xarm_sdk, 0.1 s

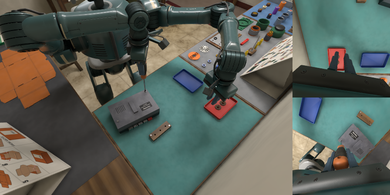R 324 63 214, 0 1 -100, 87 -50 0, 31. L 512 285 111, 0 0 -100, -100 -9 0, 18. Base. Camera 756 -77 676, -53 18 -83, 39 92 -5
right.set_servo_cartesian([323.8, 62.8, 214.2, -180.0, -0.5, 60.0])
right.set_gripper_position(243)
left.set_servo_cartesian([511.9, 284.5, 111.1, 179.9, 0.0, -84.8])
left.set_gripper_position(138)
base.move(0.0, 0.0, 0.0)

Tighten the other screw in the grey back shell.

right.set_servo_cartesian([322.2, 64.2, 212.2, -180.0, -0.5, 31.0])
right.set_gripper_position(4)
left.set_servo_cartesian([511.9, 284.8, 110.6, 179.8, 0.0, -84.8])
base.move(-0.2, 0.0, 0.0)
